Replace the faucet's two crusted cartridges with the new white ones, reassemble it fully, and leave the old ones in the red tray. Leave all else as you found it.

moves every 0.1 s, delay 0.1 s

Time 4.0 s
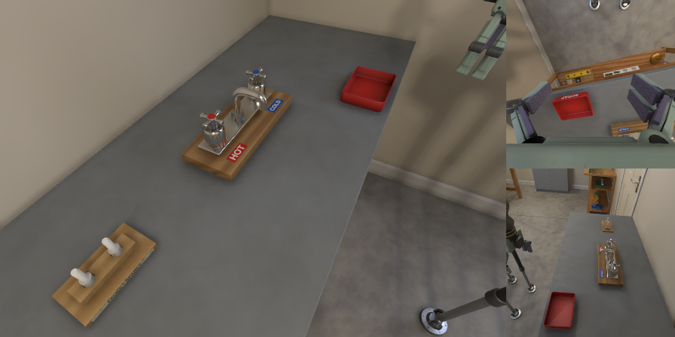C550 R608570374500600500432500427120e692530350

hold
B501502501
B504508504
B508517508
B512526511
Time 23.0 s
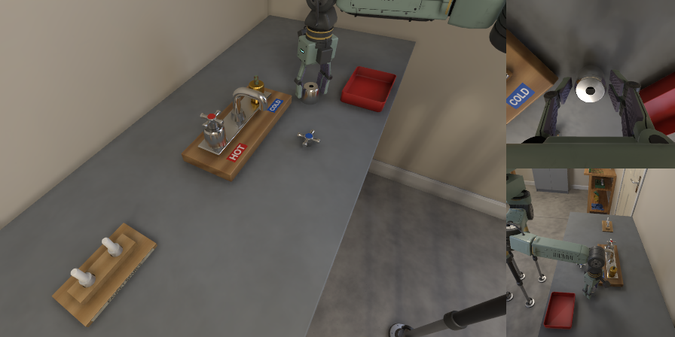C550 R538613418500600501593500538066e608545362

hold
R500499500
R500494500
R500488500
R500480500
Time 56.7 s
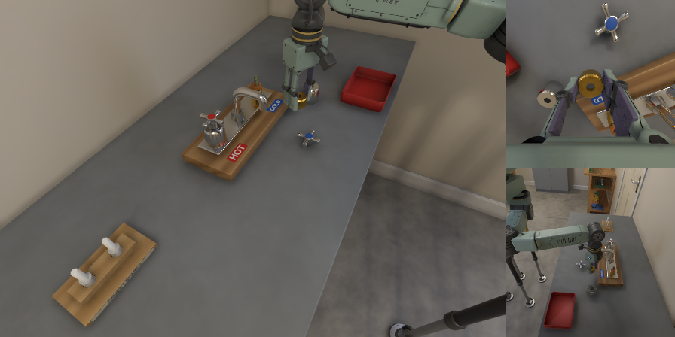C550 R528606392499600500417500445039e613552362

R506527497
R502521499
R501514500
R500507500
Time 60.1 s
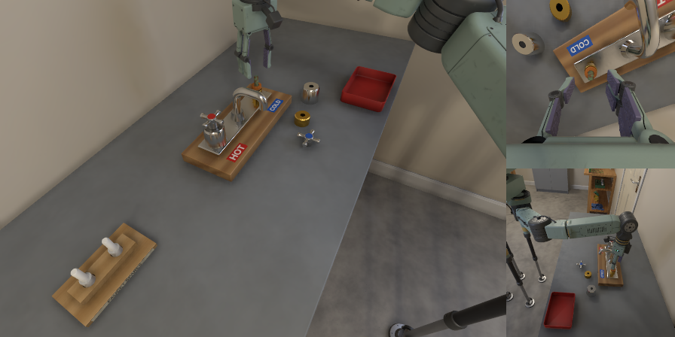C550 R499588408500600500417500445054e576544363

R500525501
R500526500
R500520500
R500512500
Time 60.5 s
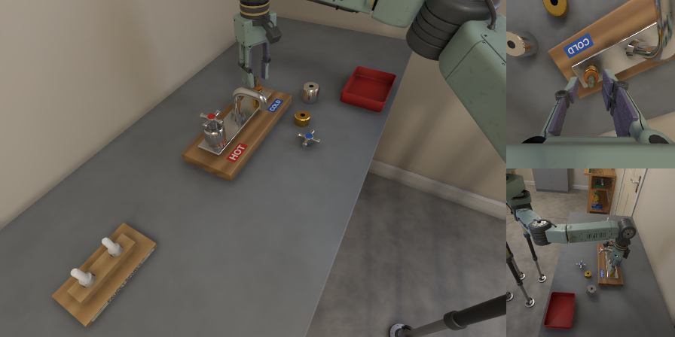C550 R499598408500600500417500445040e577548364

R500505500
hold
hold
hold
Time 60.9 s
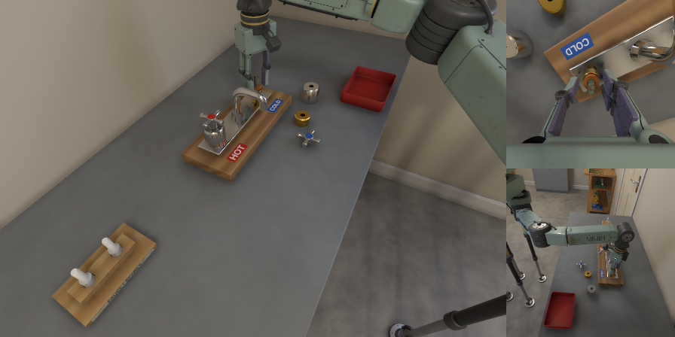C550 R499600408500600500417500445040e577549364

R500500500500500500482
hold
hold
hold
hold
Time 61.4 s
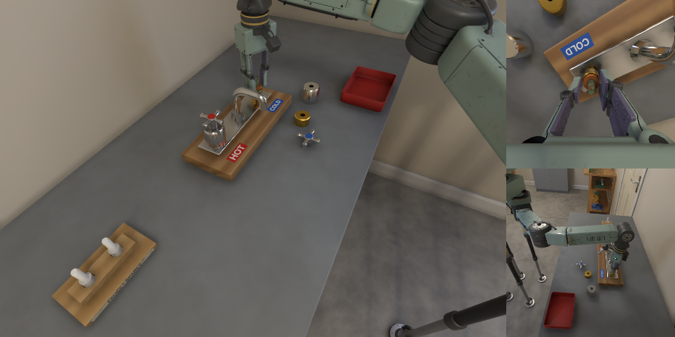C550 R499600408500600500417500445025e577549364

hold
hold
R500500500500500500495
R500496500
R500489500
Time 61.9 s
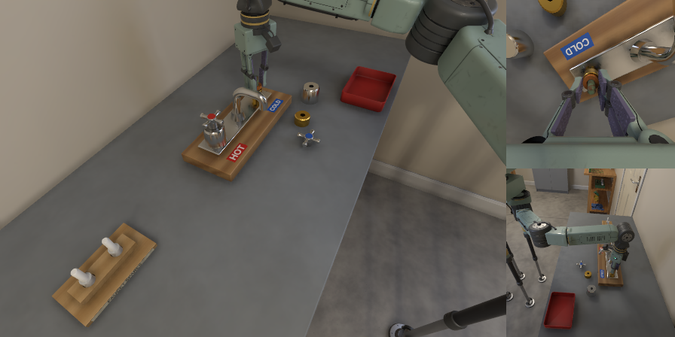C550 R499599408500600500417500445025e577549364

R500480500
R500472500
R497467495
R491468485
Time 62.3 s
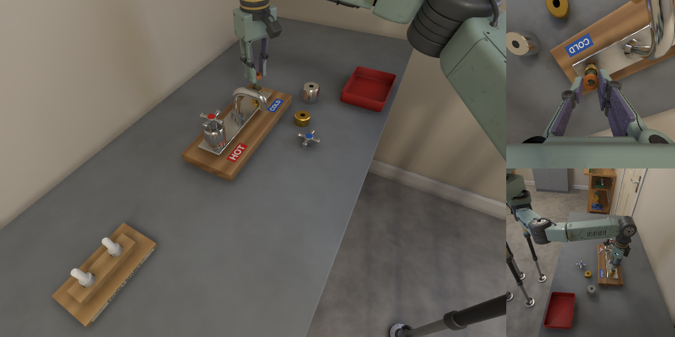C550 R499589407500600500417500445025e576544363

R483473474
R476479462
R472487455
R471493453
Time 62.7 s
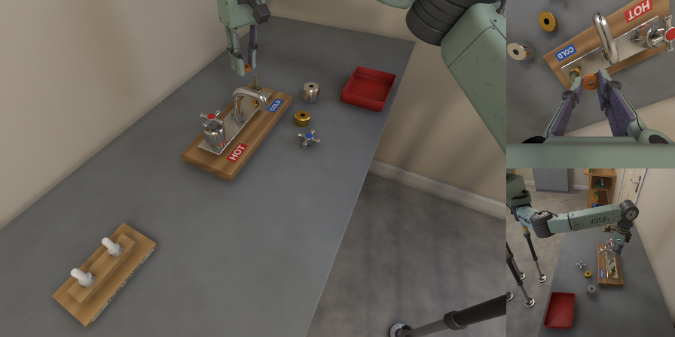C550 R490580393500600501417500445025e572538361

R471496452
R471498452
R471500453
R470501453
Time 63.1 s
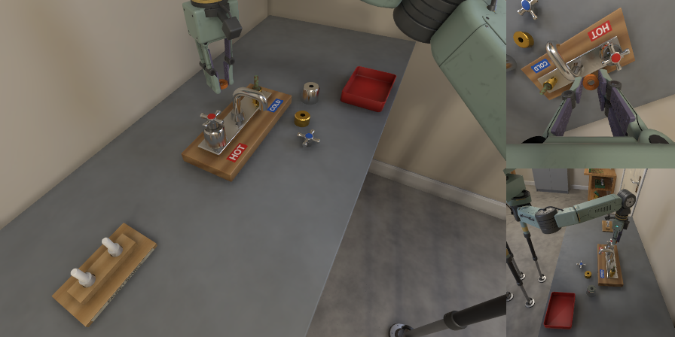C550 R477578373500600500417500445025e564537359

R470502452
R471503453
R471504452
R471505453
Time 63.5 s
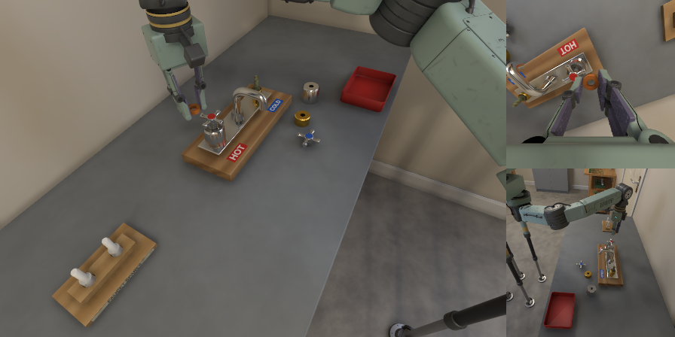C550 R465580352500600500417500445025e553536355

R471506454
R470506452
R470507452
R470508452
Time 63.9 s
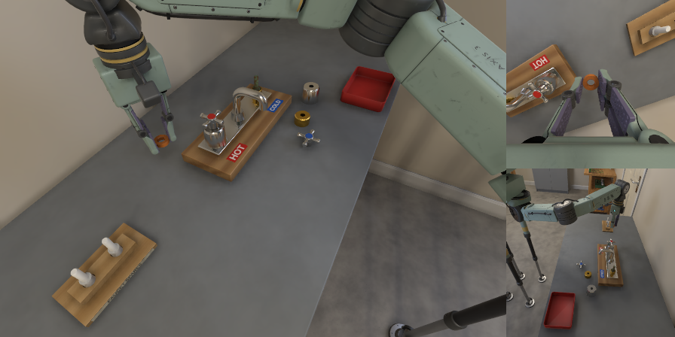C550 R452582332500600500417500445025e540537348

R471509453
R471510453
R472511455
R474512458
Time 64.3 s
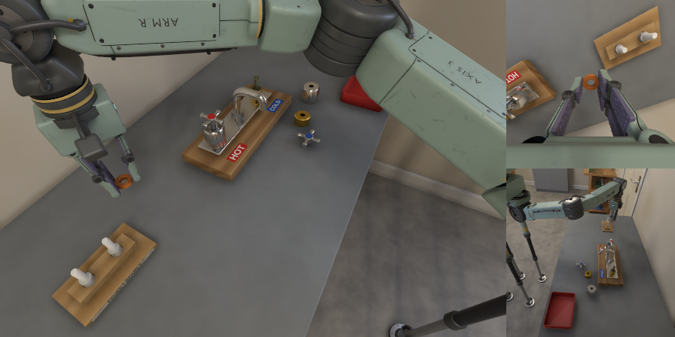C550 R440586313500600500417500445025e526539337

R478513465
R484513475
R492509487
R497505494
